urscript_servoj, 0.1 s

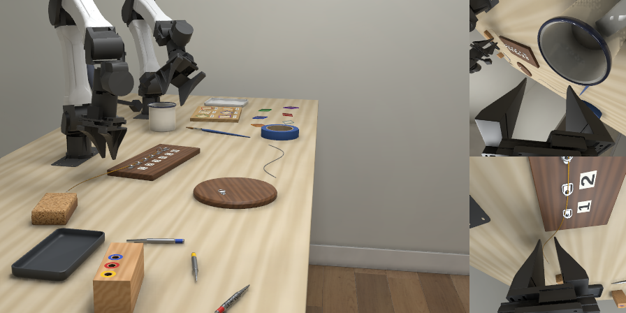R joints -48 -10 128 58 99 48, 201 -449 53, -7 -15 -99, 99 -11 -5, 24. L joints 48 -29 144 13 76 30, 215 37 109, 33 -73 -60, 52 67 -52, 75. Camera 753 -1812 432, -18 95 -26, 98 19 1
servoj([-0.8433, -0.1753, 2.2410, 1.0073, 1.7229, 0.8336]) # right
rq_move(173) # right
servoj([0.8292, -0.4987, 2.5201, 0.2231, 1.3213, 0.5225]) # left
rq_move(0) # left

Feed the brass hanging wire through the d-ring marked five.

servoj([-1.0167, -0.1263, 2.2405, 0.9675, 1.6806, 0.9025]) # right
rq_move(172) # right
